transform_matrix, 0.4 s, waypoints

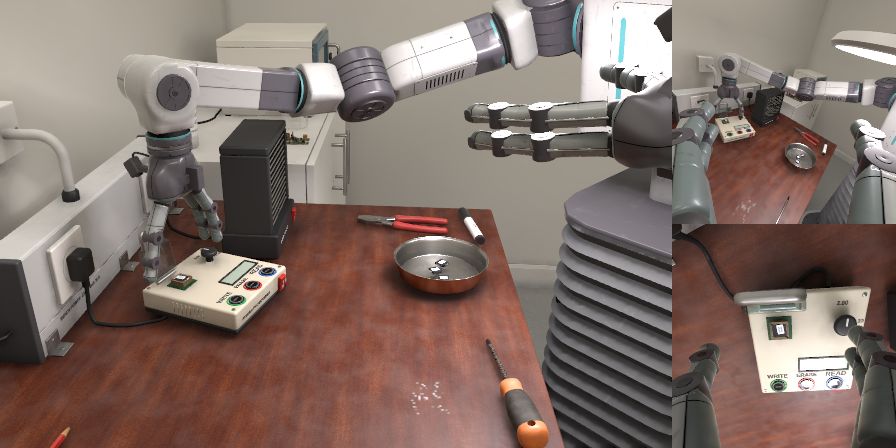R 719 -411 98, 0 0 -100, -89 -45 0, 126, tips 0 -73 146, 12 70 148, -12 70 148. L 588 69 384, -19 -98 -7, -97 17 20, 126, tips 0 75 145, 12 -74 147, -12 -74 147. Camera 1053 354 508, -57 -71 -42, -78 63 -1
right matrix: 0.452 -0.892 0.000 0.719 -0.892 -0.452 0.003 -0.411 -0.003 -0.002 -1.000 0.098; gripper: 0.126; thumb: 0.000 -0.073 0.146; index: 0.012 0.070 0.148; middle: -0.012 0.070 0.148
left matrix: 0.180 -0.965 -0.188 0.588 -0.106 0.171 -0.980 0.069 0.978 0.197 -0.071 0.384; gripper: 0.126; thumb: 0.000 0.075 0.145; index: 0.012 -0.074 0.147; middle: -0.012 -0.074 0.147

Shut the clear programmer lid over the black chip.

right matrix: 0.451 -0.892 0.031 0.727 -0.890 -0.452 -0.067 -0.412 0.074 0.003 -0.997 0.108; gripper: 0.113; thumb: 0.000 -0.063 0.146; index: 0.012 0.062 0.147; middle: -0.012 0.062 0.147
left matrix: 0.181 -0.965 -0.189 0.588 -0.106 0.172 -0.979 0.069 0.978 0.197 -0.071 0.384
